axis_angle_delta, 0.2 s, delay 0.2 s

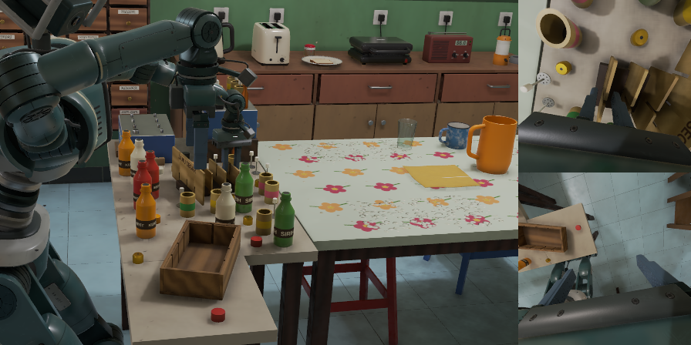R 306 -371 429, 0 0 -100, 0 -100 0, 110. L 524 511 67, 0 1 -100, -97 -23 0, 26. Base. Camera 157 -1558 838, 20 91 -35, 98 -20 5

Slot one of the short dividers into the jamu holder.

right position: 0.0 0.0 0.0
left position: 0.0 0.0 0.1; gripper: 0.0
base: 0.0 0.0 0.0
